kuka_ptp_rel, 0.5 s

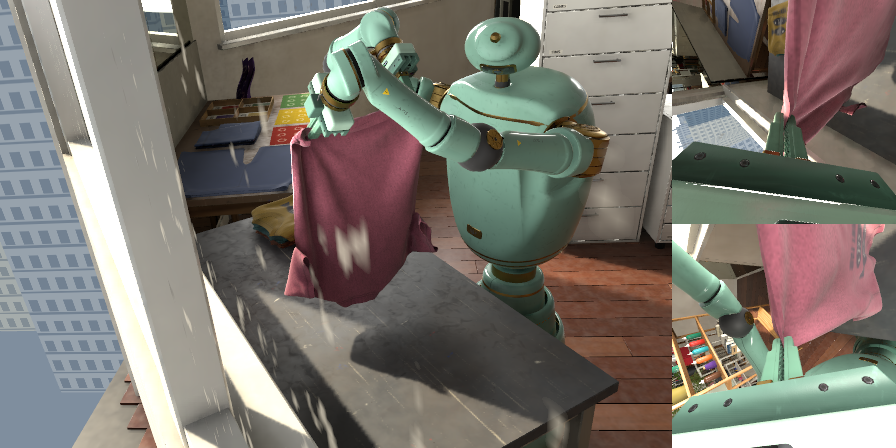R joints 124 31 -67 109 142 -81 109, 367 25 1299, 10 72 -69, 11 -70 -71, 3. L joints 110 6 -35 39 131 -127 -98, 615 43 1300, 10 -71 -70, 11 70 -70, 4. Torso joints 301. Base. Camera 1080 1063 1676, -39 -80 -47, -88 47 -8

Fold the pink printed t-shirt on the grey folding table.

R: GRIP(0.0)
L: GRIP(0.9)
